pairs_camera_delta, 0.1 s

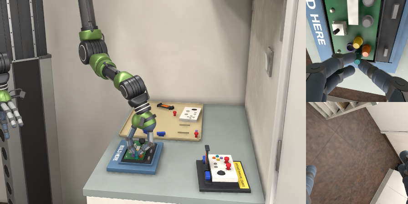R -493 95 1371, 36 92 -16, 52 -34 -78, 126, tips 0 -75 146, 12 74 147, -12 74 147. L -59 180 1453, -23 96 14, 95 25 -17, 3, tips 0 10 145, 12 -10 146, -12 -10 146. Base. Camera 1534, 0 -95 -32

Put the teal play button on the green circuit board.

R: position x=+0 y=+0 z=+0 index index_x=+0 index_y=+0 index_z=+0 middle middle_x=+0 middle_y=+0 middle_z=+0 | L: position x=+1 y=+1 z=+2 grip=-3 thumb thumb_x=+0 thumb_y=-5 thumb_z=-1 index index_x=+0 index_y=+8 index_z=-3 middle middle_x=+0 middle_y=+0 middle_z=+0
